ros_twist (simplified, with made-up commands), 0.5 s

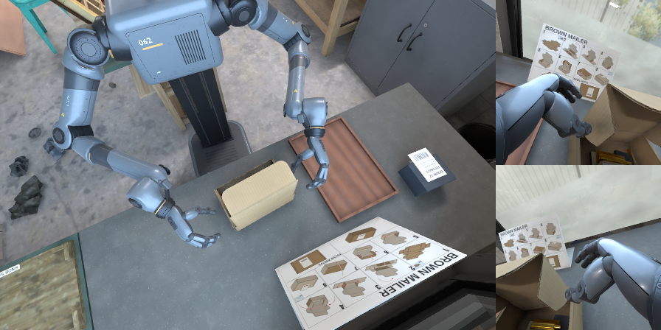R 626 -49 976, 11 81 -57, 99 -12 1, 56, tips 17 10 123, 27 83 124, 6 83 124, -16 83 121. L 568 262 969, 38 -73 -57, -88 -47 0, 56, tips 17 -11 124, 27 -83 125, 6 -83 125, -16 -83 121. Base. Camera 770 68 1690, -38 5 -92, 30 95 -7

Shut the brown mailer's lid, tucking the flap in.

right_twist: {linear: {x: -0.003, y: -0.041, z: 0.133}, angular: {x: -0.73, y: 0.07, z: 0.27}}
right_gripper: {position: 0.049}
right_thumb: {thumb_x: 0.000, thumb_y: 0.003, thumb_z: 0.000}
right_index: {index_x: 0.000, index_y: -0.006, index_z: 0.000}
right_middle: {middle_x: 0.000, middle_y: -0.004, middle_z: 0.000}
right_ring: {ring_x: 0.000, ring_y: -0.005, ring_z: 0.000}
left_twist: {linear: {x: -0.059, y: 0.145, z: 0.028}, angular: {x: 0.19, y: -0.03, z: -0.26}}
left_gripper: {position: 0.032}
left_thumb: {thumb_x: 0.000, thumb_y: -0.020, thumb_z: 0.000}
left_index: {index_x: -0.003, index_y: 0.024, index_z: 0.000}
left_middle: {middle_x: 0.000, middle_y: 0.023, middle_z: 0.000}
left_ring: {ring_x: 0.003, ring_y: 0.023, ring_z: 0.000}
cmd_vel: {linear: {x: 0.000, y: 0.000}, angular: {z: 0.000}}
